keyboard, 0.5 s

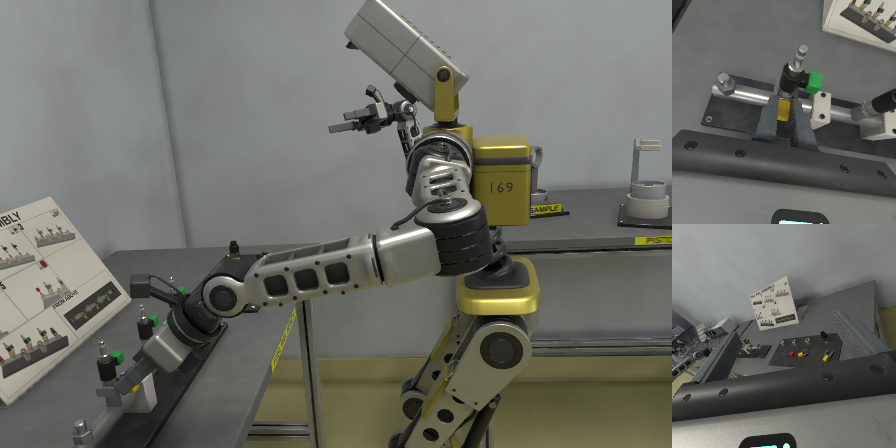R 3 124 1507, -91 7 -42, -37 34 86, 110. L -314 381 648, -77 63 8, 10 0 99, 15. Base. Camera 472, -2 27 96, 100 7 0

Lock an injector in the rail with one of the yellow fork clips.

L> d11 s1 z17 B 1 0 -0.1
